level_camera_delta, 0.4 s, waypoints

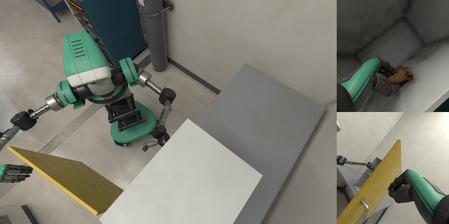R -714 795 58, 79 61 -1, 61 -79 -1, 0, tips 15 43 123, 21 53 126, 4 51 124, -13 51 122, -28 53 109. L 11 877 58, 36 74 -56, -40 67 63, 28, tips 15 -24 125, 22 -66 125, 4 -67 125, -13 -66 122, -27 -68 110. Base. Camera 1993, -5 91 40, 100 5 0

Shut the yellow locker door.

R500500500500500500501t501502499i499497499m500500500r500500500l500500500 L476482539502500502509t500503500i499493500m500494500r501492500l500492500
